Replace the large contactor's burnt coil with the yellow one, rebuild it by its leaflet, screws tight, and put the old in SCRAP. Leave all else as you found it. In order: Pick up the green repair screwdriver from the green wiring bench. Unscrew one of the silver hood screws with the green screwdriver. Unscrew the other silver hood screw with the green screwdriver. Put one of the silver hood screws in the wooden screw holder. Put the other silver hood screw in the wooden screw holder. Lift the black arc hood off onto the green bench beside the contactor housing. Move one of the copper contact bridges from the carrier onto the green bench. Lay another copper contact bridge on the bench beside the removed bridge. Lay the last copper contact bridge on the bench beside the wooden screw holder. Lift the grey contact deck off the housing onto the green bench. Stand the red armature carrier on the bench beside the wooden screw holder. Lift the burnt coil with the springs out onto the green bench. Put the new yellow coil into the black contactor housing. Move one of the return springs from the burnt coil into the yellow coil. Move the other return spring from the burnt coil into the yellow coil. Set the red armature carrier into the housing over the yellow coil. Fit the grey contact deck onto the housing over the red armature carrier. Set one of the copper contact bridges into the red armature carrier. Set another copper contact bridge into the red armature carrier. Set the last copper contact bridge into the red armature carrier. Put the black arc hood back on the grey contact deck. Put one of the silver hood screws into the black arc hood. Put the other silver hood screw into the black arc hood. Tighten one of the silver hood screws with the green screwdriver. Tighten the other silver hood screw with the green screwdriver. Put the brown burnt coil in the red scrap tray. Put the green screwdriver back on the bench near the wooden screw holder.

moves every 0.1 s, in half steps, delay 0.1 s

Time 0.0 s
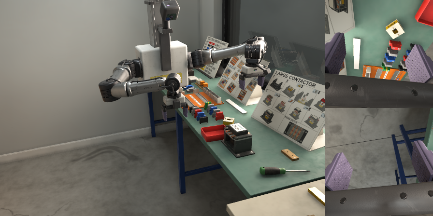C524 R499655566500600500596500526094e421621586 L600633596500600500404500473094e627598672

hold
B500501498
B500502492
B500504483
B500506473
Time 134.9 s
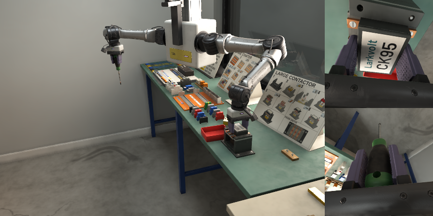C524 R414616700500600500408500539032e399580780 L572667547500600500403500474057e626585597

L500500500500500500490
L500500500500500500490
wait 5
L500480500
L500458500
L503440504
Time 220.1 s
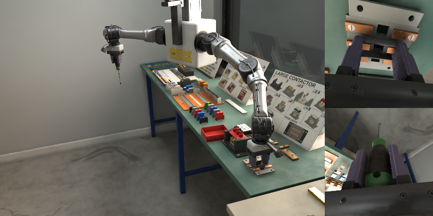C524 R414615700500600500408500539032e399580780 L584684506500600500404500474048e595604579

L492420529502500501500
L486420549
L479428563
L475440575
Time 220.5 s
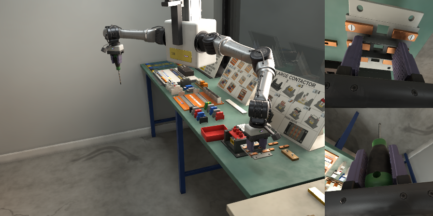C524 R414615700500600500408500539032e399580780 L581666517500600500404500474048e611593586

L474450581
L471460586
L469472590
L470486588e541486535
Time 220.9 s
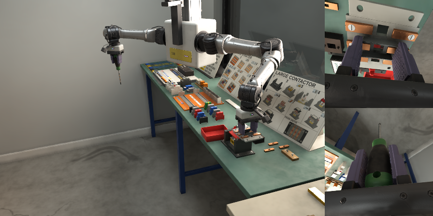C524 R414615700500600500408500539032e399580780 L576659533500600500404500474048e623586595

L474498581e532494530
L480510560
L489518535
L495514513
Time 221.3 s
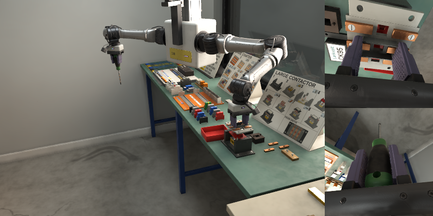C524 R414615700500600500408500539032e399580780 L572661546500600500404500474048e628585599

L498504504
hold
hold
L498506499
L498512499
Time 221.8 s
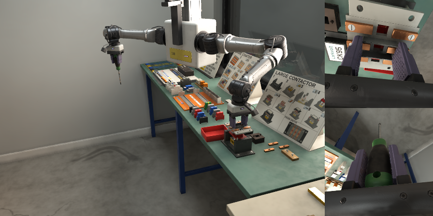C524 R414615700500600500408500539032e399580780 L572662547500600500404500474048e628586598

L500516500
L501518498
L501520498
L500518500
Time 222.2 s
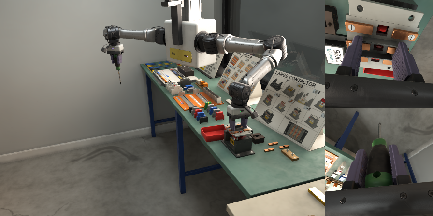C524 R414615700500600500408500539032e399580780 L572666547500600500404500474048e626586597

L502516501
L500516500
L500510500
hold
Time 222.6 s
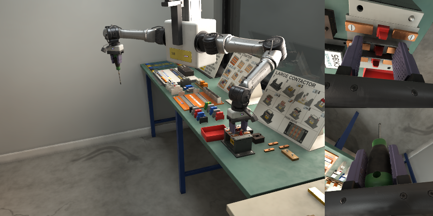C524 R414615700500600500408500539032e399580780 L572669547500600500404500474048e626587596

hold
L500500500500502500510
hold
hold
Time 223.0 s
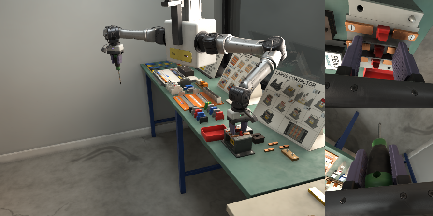C524 R414615700500600500408500539032e399580780 L572669547500600500403500474051e626587597

hold
hold
hold
L500488500
